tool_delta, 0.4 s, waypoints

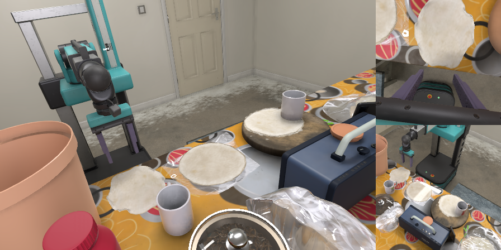R -278 432 607, 0 100 1, -88 0 -47, 79. Camera 1246, -6 50 87, 99 12 0

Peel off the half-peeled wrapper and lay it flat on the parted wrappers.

R536509514499500509477
